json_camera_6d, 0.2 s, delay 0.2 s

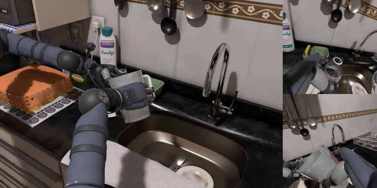R -33 0 806, -8 12 99, 95 -30 11, 93, tips 15 -7 124, 20 103 125, 4 99 126, -13 96 122, -28 97 106. L -74 -32 982, 70 72 7, -38 45 -81, 56, tips 17 -8 124, 21 -79 125, 4 -78 126, -13 -74 121, -27 -73 109. Camera 635, 3 -86 -51
{"right": {"position": [-0.033, 0.000, 0.806], "rotation": [-0.308, -0.947, 0.089, 0.948, -0.298, 0.109], "gripper": 0.093, "thumb": [0.015, -0.007, 0.124], "index": [0.020, 0.103, 0.125], "middle": [0.004, 0.099, 0.126], "ring": [-0.013, 0.096, 0.122], "little": [-0.028, 0.097, 0.106]}, "left": {"position": [-0.074, -0.032, 0.982], "rotation": [0.610, -0.538, -0.582, -0.380, 0.446, -0.810], "gripper": 0.056, "thumb": [0.017, -0.008, 0.124], "index": [0.021, -0.079, 0.125], "middle": [0.004, -0.078, 0.126], "ring": [-0.013, -0.074, 0.121], "little": [-0.027, -0.073, 0.109]}}

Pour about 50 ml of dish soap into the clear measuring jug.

{"right": {"position": [0.042, -0.021, 0.780], "rotation": [-0.325, -0.921, 0.212, 0.942, -0.336, -0.018], "gripper": 0.078, "thumb": [0.016, 0.022, 0.126], "index": [0.020, 0.093, 0.128], "middle": [0.004, 0.091, 0.126], "ring": [-0.012, 0.093, 0.122], "little": [-0.028, 0.098, 0.106]}, "left": {"position": [-0.023, -0.004, 0.944], "rotation": [0.606, -0.519, -0.602, -0.432, 0.421, -0.798], "gripper": 0.041, "thumb": [0.019, -0.039, 0.119], "index": [0.021, -0.062, 0.122], "middle": [0.004, -0.068, 0.124], "ring": [-0.012, -0.071, 0.120], "little": [-0.027, -0.073, 0.109]}}
